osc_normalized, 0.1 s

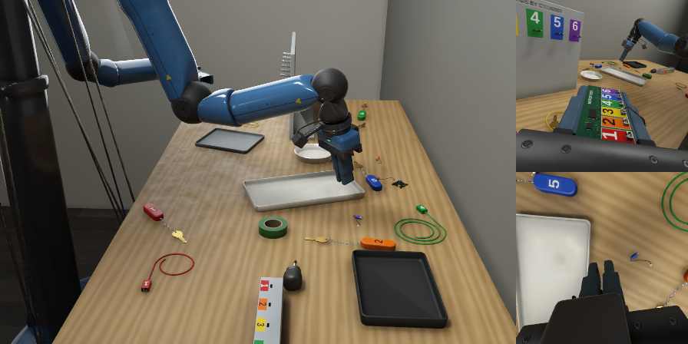R 331 -636 81, 24 -6 -97, -25 -97 0, 8. L 479 40 142, 0 -100 0, -100 0 0, 37. Base. Camera -595 -1314 617, 63 65 -42, 72 -70 -1

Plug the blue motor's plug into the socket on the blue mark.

[-0.018, -0.029, -0.007, -0.022, -0.038, -0.001, 0.81, 0.000, 0.000, 0.000, 0.000, 0.000, 0.000, 0.45, 0.000, 0.000, 0.000]
